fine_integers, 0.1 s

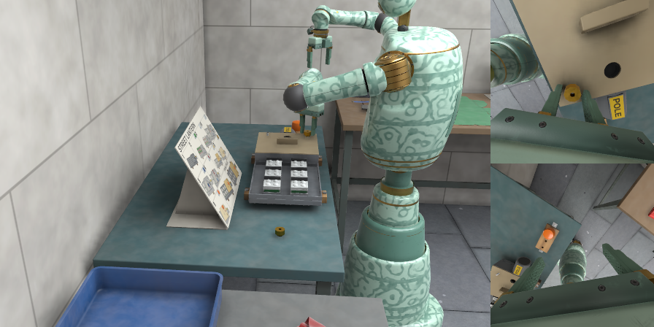R 419 -398 309, 1 0 -100, -50 -87 -1, 110. L 367 -11 117, 1 0 -100, 97 -26 1, 38. Base. Camera -67 1894 792, 32 -86 -39, -94 -35 0
41939,-39835,30881,-30296,8109,-124,11000,36652,-1061,11678,24879,19125,109,3796,0,0,0

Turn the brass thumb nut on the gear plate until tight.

41945,-39842,30880,-30297,8109,-127,11000,36616,-1091,11640,19696,24411,77,3796,4,-7,1
